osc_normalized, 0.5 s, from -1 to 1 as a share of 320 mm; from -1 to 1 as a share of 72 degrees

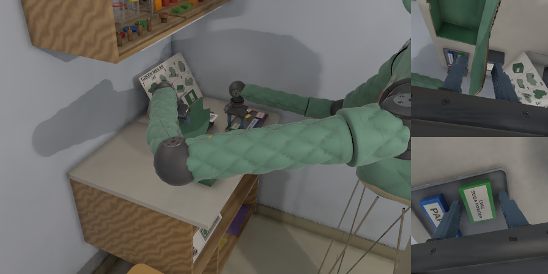R 798 -431 25, -1 0 -100, 100 3 -1, 58. L 854 -5 264, 1 -57 -82, 100 2 0, 40. Base. Camera 151 1107 1048, 39 -74 -55, -88 -48 1

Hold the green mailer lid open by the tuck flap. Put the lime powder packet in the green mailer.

[0.000, 0.001, 0.001, 0.004, -0.005, 0.000, 0.35, 0.000, 0.001, 0.002, -0.004, -0.002, -0.001, 0.99, 0.000, 0.000, -0.001]
